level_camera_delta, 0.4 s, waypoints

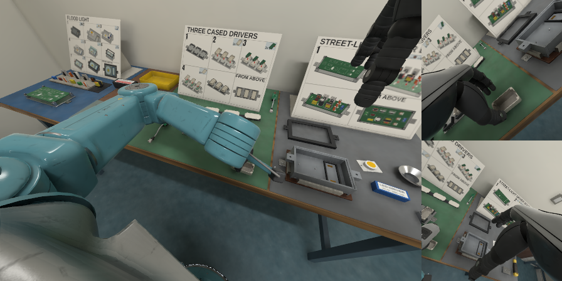R 187 77 180, 0 100 0, 56 0 83, 96, tips 15 -12 123, 21 106 124, 4 106 125. L 92 360 252, 2 100 4, -40 4 -91, 48, tips 15 -15 124, 21 -78 126, 4 -78 125. Base. Camera 410, 0 74 67, 100 0 0

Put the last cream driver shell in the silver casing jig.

R500500500 L509529497499499500500t500500500i500500500m500501500 B500500500
